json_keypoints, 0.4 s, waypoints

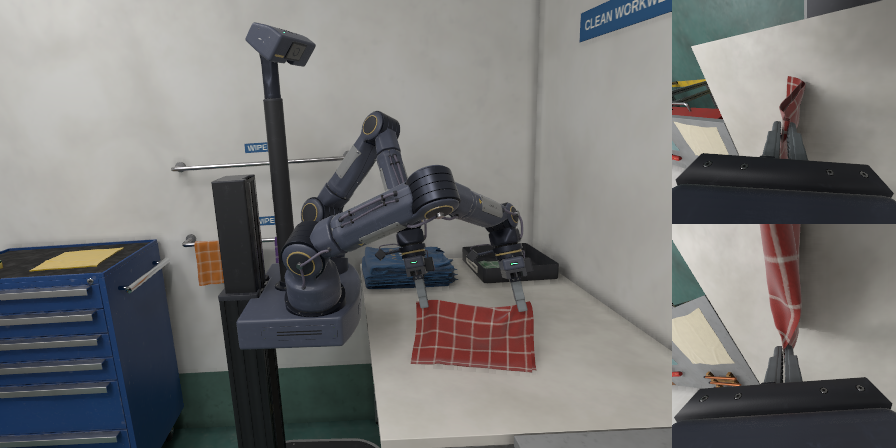R 574 -191 951, 15 -33 -93, 19 93 -31, 3. L 343 -146 951, 14 -33 -93, 18 93 -31, 9. Base. Camera 199 -1237 1420, -6 97 -22, 100 5 -7
{"right": {"points": [556.7, -150.3, 1062.5, 571.9, -201.2, 954.3, 576.2, -179.8, 947.3]}, "left": {"points": [326.0, -105.6, 1063.1, 345.6, -132.2, 946.9, 340.4, -159.0, 955.7]}, "base": [0.0, 0.0, 0.000]}

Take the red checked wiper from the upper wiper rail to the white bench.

{"right": {"points": [583.7, -11.3, 969.2, 594.9, -83.5, 873.1, 599.2, -61.7, 860.6]}, "left": {"points": [354.2, 33.7, 970.5, 369.2, -17.1, 862.1, 365.1, -38.1, 874.1]}}
